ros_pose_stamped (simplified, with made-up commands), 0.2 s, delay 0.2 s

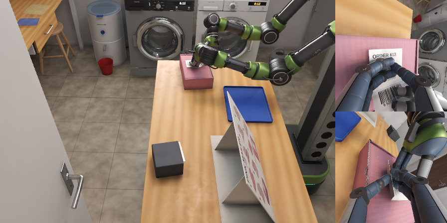R 655 -10 99, 41 87 -29, 63 -4 78, 0, tips 0 -8 144, 12 5 146, -12 3 146. L 711 3 83, 28 -48 -83, -2 -87 49, 0, tips 0 7 145, 12 -2 145, -12 5 141. Base. Camera 794 1379 1025, 3 -72 -69, -100 -4 0
right_pose: {position: {x: 0.6552, y: -0.0095, z: 0.0992}, orientation: {x: -0.407, y: -0.692, z: -0.593, w: 0.056}}
right_gripper: {position: 0.0000}
right_thumb: {thumb_x: 0.0000, thumb_y: -0.0078, thumb_z: 0.1441}
right_index: {index_x: 0.0115, index_y: 0.0049, index_z: 0.1460}
right_middle: {middle_x: -0.0115, middle_y: 0.0026, middle_z: 0.1455}
left_pose: {position: {x: 0.7108, y: 0.0033, z: 0.0828}, orientation: {x: 0.957, y: 0.027, z: 0.138, w: 0.253}}
left_gripper: {position: 0.0000}
left_thumb: {thumb_x: 0.0000, thumb_y: 0.0075, thumb_z: 0.1450}
left_index: {index_x: 0.0115, index_y: -0.0022, index_z: 0.1455}
left_middle: {middle_x: -0.0115, middle_y: 0.0050, middle_z: 0.1410}
base: {forward: 0.0000, left: 0.0000, turn_left: 0.000}

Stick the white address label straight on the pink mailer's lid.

right_pose: {position: {x: 0.6556, y: -0.0091, z: 0.1016}, orientation: {x: -0.405, y: -0.692, z: -0.595, w: 0.056}}
right_thumb: {thumb_x: 0.0000, thumb_y: 0.0111, thumb_z: 0.1342}
right_index: {index_x: 0.0115, index_y: -0.0146, index_z: 0.1350}
right_middle: {middle_x: -0.0115, middle_y: -0.0126, middle_z: 0.1369}
left_pose: {position: {x: 0.7085, y: 0.0013, z: 0.0628}, orientation: {x: 0.959, y: 0.027, z: 0.134, w: 0.249}}
left_thumb: {thumb_x: 0.0000, thumb_y: 0.0012, thumb_z: 0.1420}
left_index: {index_x: 0.0115, index_y: 0.0004, index_z: 0.1442}
left_middle: {middle_x: -0.0115, middle_y: -0.0013, middle_z: 0.1444}
base: {forward: 0.0000, left: -0.0001, turn_left: 0.000}
